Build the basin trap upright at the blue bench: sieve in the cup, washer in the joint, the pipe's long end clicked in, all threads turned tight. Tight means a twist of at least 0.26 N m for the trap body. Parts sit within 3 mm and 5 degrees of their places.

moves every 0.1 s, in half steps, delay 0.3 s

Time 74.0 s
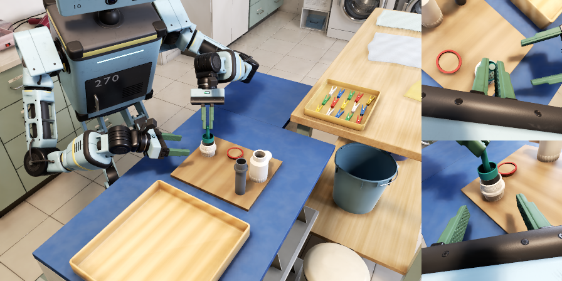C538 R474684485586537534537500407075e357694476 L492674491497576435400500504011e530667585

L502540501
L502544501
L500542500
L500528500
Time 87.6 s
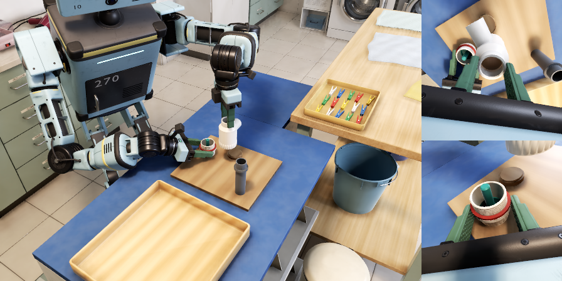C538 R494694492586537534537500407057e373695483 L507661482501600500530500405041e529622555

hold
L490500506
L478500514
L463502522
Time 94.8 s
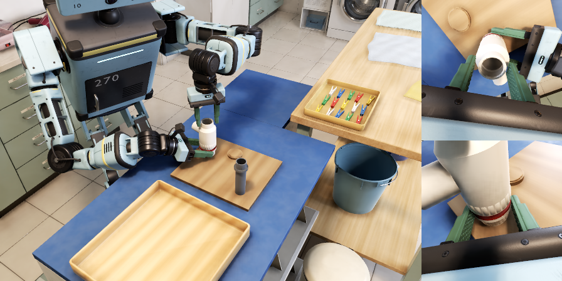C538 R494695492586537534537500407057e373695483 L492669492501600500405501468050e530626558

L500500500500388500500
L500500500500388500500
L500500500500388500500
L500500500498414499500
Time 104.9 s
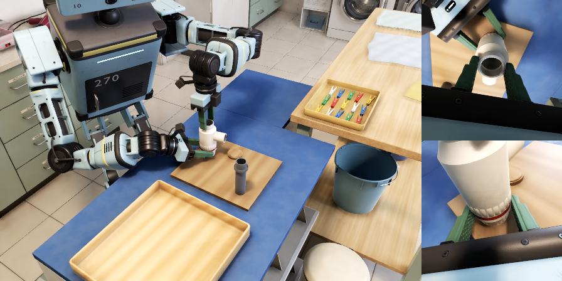C538 R494694492586537534536500407057e374695483 L492670492500600500560500580041e531628558

L502502501503586499500
L502500501501542498500
L503500499501512498500
hold
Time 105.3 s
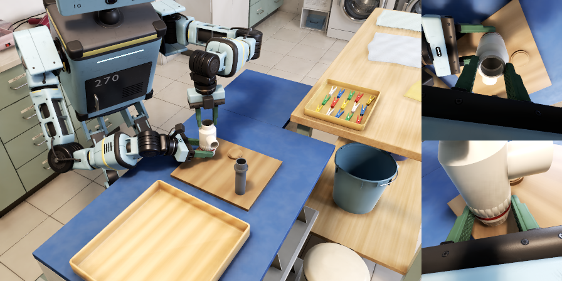C538 R494694492586537534536501407057e373695483 L491670492500600500599500511041e531629558

hold
L500500500501500498515
hold
hold
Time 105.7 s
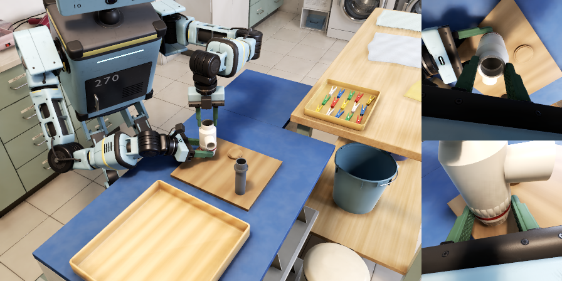C538 R494694492586537534536501407057e374695483 L492670492499600500600501500041e531629558

hold
L500496500
L500486500
L500474496500492500500
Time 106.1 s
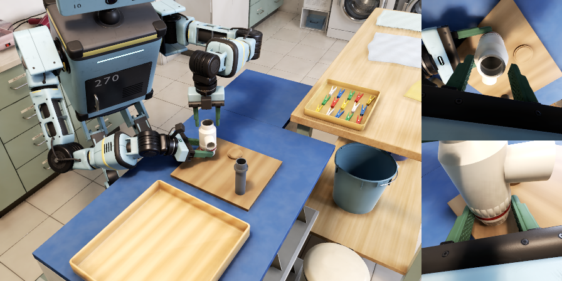C538 R494695492586537534537500407057e373695483 L492670492500600500600500500056e530629558

L502462487498480499500e494466490
L503458475498460499500e489450486
L505462462500436500500e481454475
L507470452499418502500e477470469
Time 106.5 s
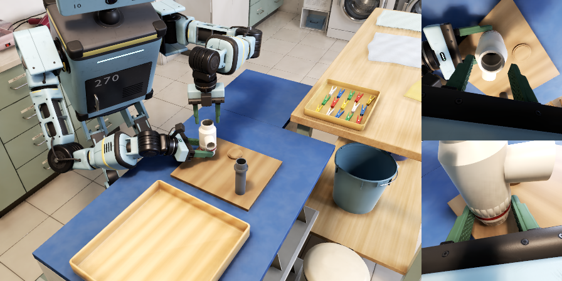C538 R494695492586537534537500407057e373695483 L492666491500600500600500504056e530627557

L509476449497410501500e474480463
L511482450498408499500e473484465
L516484448498408499500
L523494449499408502500
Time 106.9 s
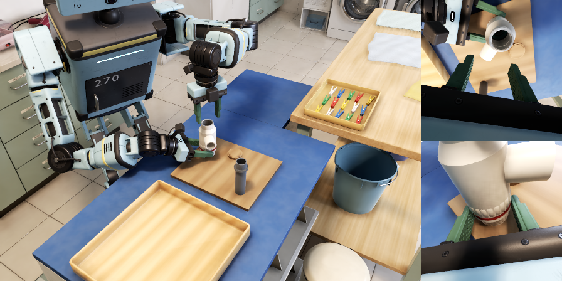C538 R494695492586537534537500407057e373695483 L493659483500600500585500552056e527618553

L527500449499408502500
L527502449498408504500
L527504449497406507500
L525504448493408514500
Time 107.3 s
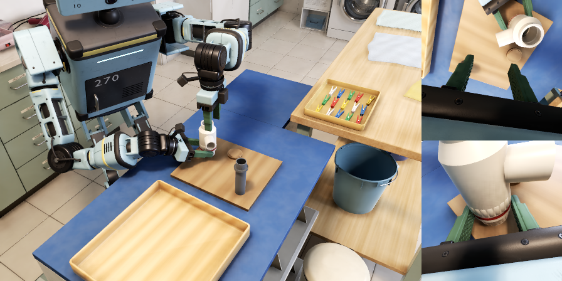C538 R494695492586537534537500407057e373695483 L497656472499600501532499595056e520616545

L524502445487410523500
L522502444480412528500
L522504444474416532500
L525506448466416528500
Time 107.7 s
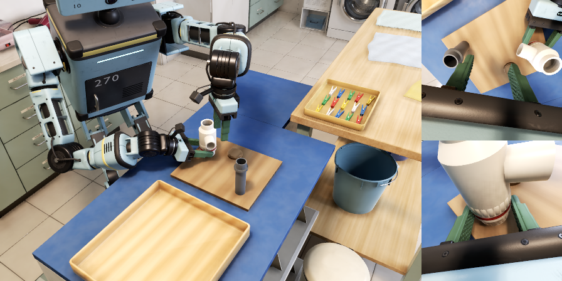C538 R494695492586537534537500407057e373695483 L502657460491600496464501593056e515616539

L531510455462416524500
L533518469461420517500
L534526485461424512500
L529524496465436508500e541520558
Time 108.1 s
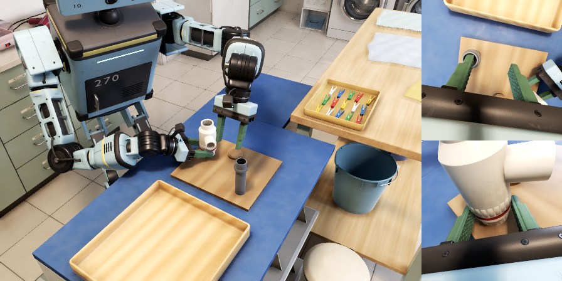C538 R494695492586537534537500407057e373695483 L507658448482593467415502552056e518621541

L521518501475454506500
L511510501485474504500
L504506500495488502500
hold
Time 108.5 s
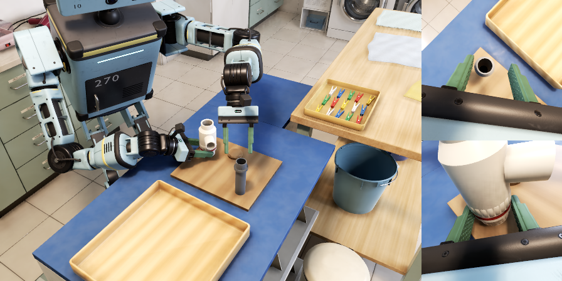C538 R494695492586537534536500407057e373695483 L514662445499579439400501502056e528627554

L500500500500500500500
hold
L501504498
L504510497
L504518497501500498495
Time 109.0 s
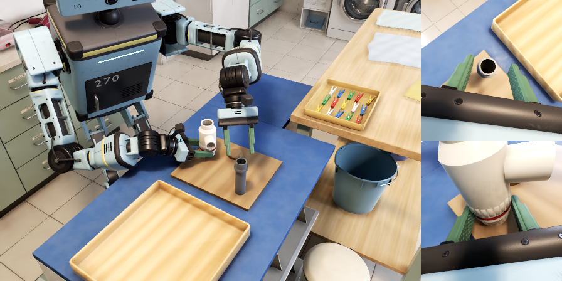C538 R494695492586538534537500407057e374695483 L515663445504576436400500494056e530628556

L504524495
L503528493500500500491
L503526495
L502522496500500500497
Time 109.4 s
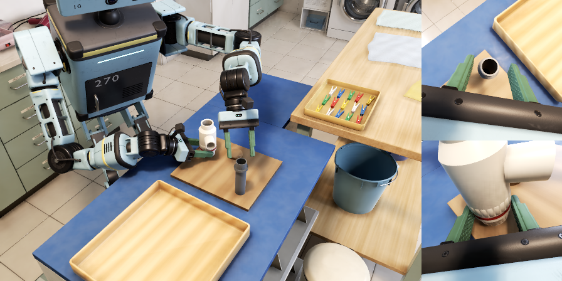C538 R494695492586538534537500407057e374695483 L516666445504577436400500494051e529629556

L501514498
L500508500
hold
L500502500
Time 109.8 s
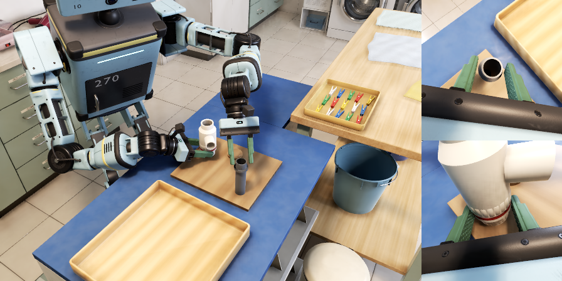C538 R494695492586537534537500407057e374695483 L516671444504576436400500494043e529632555

L500500500500500500480
hold
hold
hold
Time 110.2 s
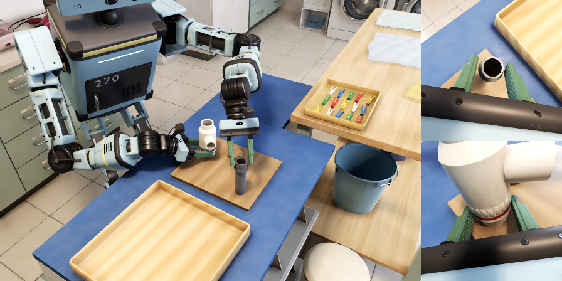C538 R494695492586537534537500407057e374695483 L516672444504576436400500494036e529633555

hold
L500500500500500500490
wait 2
L500490500
L500476500
L496456503
L493442510
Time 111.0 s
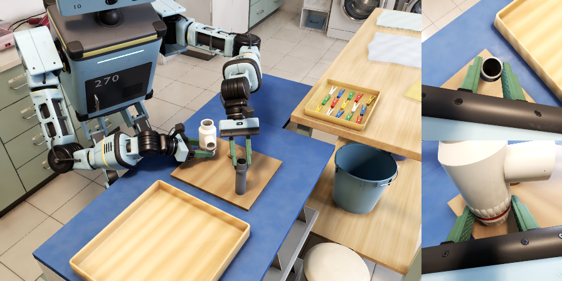C538 R494695492586537534537500407057e374695483 L516672444504577436400500494031e529633555

L484434528500502500500
L475434548500504500500
L466436566502504501500e522464546
L460436574501506503500e522466551
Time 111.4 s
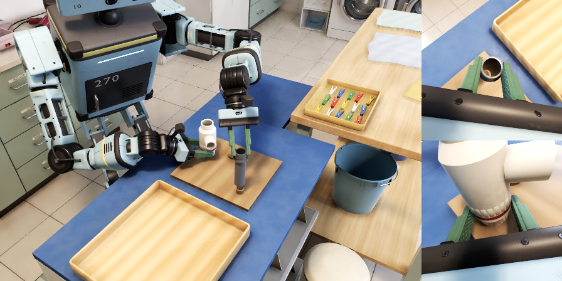C538 R494695492586537534537500407057e374695483 L515662445504576436400500494031e529629556

L458438577499506502500e519466552
L458440577500506500500
L457444579502506501500
L458452577502506501500
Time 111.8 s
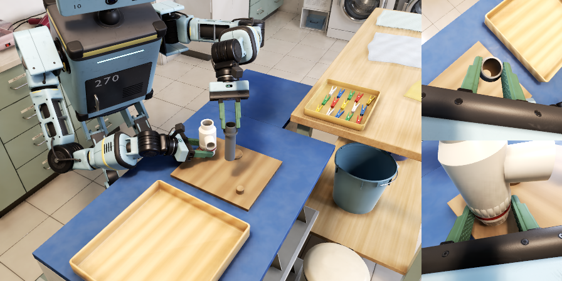C538 R494695492586537534537500407057e373695483 L508648460501576436400500498031e534622565

L461466572500506500500
L464482565
L472494549501504503500
L483498532
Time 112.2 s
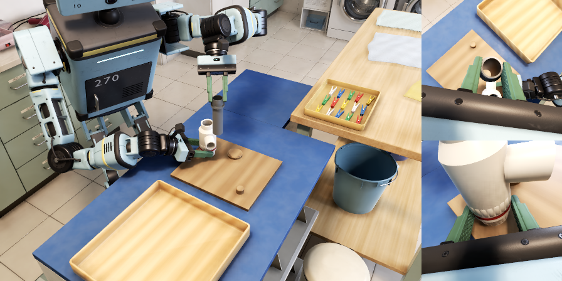C538 R494695492586537534537500407057e373695483 L499636477499576435400501502031e537616575

L493500514
hold
L500500500
hold
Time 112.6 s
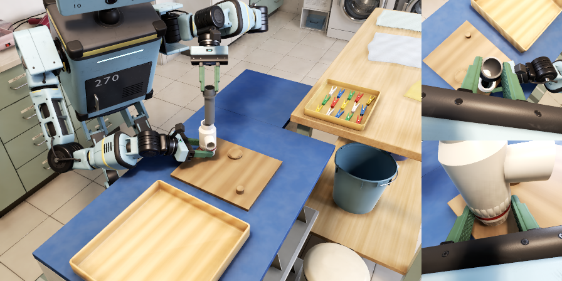C538 R494695492586537534537500407057e373695483 L494635486497576436400500504031e538616582

L499500502
L495502506499500497500
L491502514
L490506520
L490508522501500498500
L493514514
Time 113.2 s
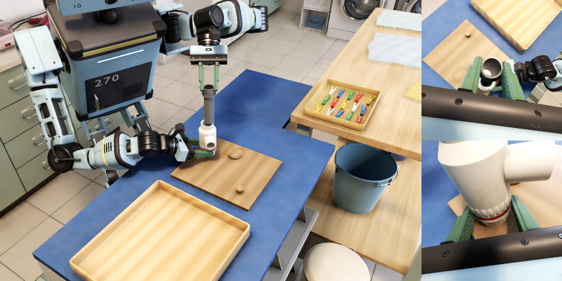C538 R494695492586537534537500407057e373695483 L493635487498576436400500504031e538616583

L497516505e501500507
L499520502
L500520500
L500518500
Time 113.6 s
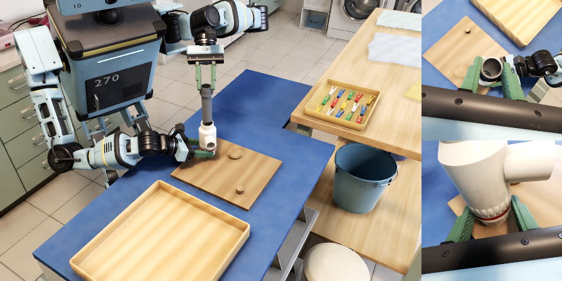C538 R494695492586538534537500407057e373695483 L492637491499576436400502504031e539616585

L500512500
L500506500
hold
hold
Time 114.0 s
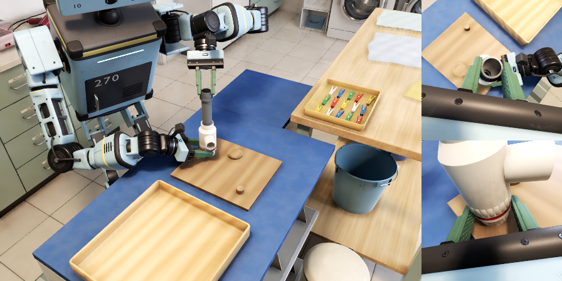C538 R494695492586538534537500407057e373695483 L492641491499577436400502504031e539617585

L500518500
L500540500
L500564500
L501578498
